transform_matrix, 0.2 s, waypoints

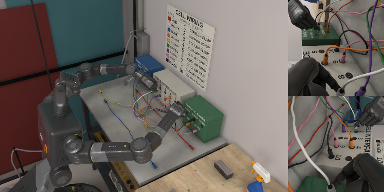R 722 -199 111, 71 -1 -71, 0 100 -1, 3, tips 15 33 124, 16 58 126, 7 45 62, -10 43 55, -22 42 51. L 723 108 113, 71 0 -71, -1 100 0, 3, tips 14 -34 125, 16 -58 126, 7 -46 62, -10 -43 56, -22 -42 51. Base. Camera -131 -1243 1215, 40 70 -59, 87 -49 0
right matrix: -0.708 0.004 0.706 0.722 -0.005 1.000 -0.011 -0.199 -0.706 -0.011 -0.708 0.111; gripper: 0.003; thumb: 0.015 0.033 0.124; index: 0.016 0.058 0.126; middle: 0.007 0.045 0.062; ring: -0.010 0.043 0.055; little: -0.022 0.042 0.051
left matrix: -0.708 -0.009 0.706 0.723 -0.009 1.000 0.004 0.108 -0.706 -0.003 -0.708 0.113; gripper: 0.003; thumb: 0.014 -0.034 0.125; index: 0.016 -0.058 0.126; middle: 0.007 -0.046 0.062; ring: -0.010 -0.043 0.056; little: -0.022 -0.042 0.051
base: 0.000 0.000 0.000

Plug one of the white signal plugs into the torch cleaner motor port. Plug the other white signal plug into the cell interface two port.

right matrix: -0.708 0.005 0.707 0.722 -0.005 1.000 -0.011 -0.199 -0.707 -0.011 -0.708 0.112; gripper: 0.000; thumb: 0.016 0.048 0.120; index: 0.018 0.043 0.121; little: -0.021 0.041 0.051
left matrix: -0.708 -0.010 0.706 0.723 -0.009 1.000 0.005 0.107 -0.706 -0.003 -0.708 0.114; gripper: 0.000; thumb: 0.017 -0.051 0.119; index: 0.019 -0.040 0.120
